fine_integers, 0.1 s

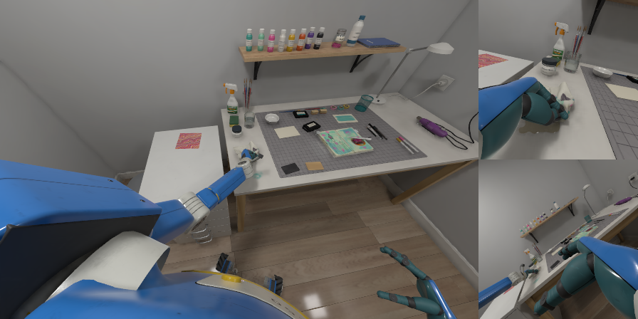R 302 -336 937, 23 96 -16, 97 -22 9, 96, tips 15 -12 123, 21 106 124, 4 106 125. L 732 144 770, 65 -44 -62, -56 -83 0, 0, tips 10 -56 117, 20 -38 121, 5 -69 124. Base. Head 20 50. Camera 125 23 1469, 60 22 -77, 34 -94 0
30205,-33630,93713,-14754,-12753,-13430,9600,1501,-1203,12307,2122,10565,12424,404,10634,12532,73194,14409,77042,25045,-7728,12106,0,1017,-5630,11747,1999,-3828,12076,455,-6853,12361,0,0,0,3483,8736

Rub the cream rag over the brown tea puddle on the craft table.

30223,-33532,93731,-14766,-12768,-13426,9600,1500,-1198,12308,2123,10560,12426,403,10630,12534,70464,16175,77010,25020,-7724,12108,0,1829,-7035,10995,1771,-2624,11401,483,-6454,12185,2,9,-4,3475,8736
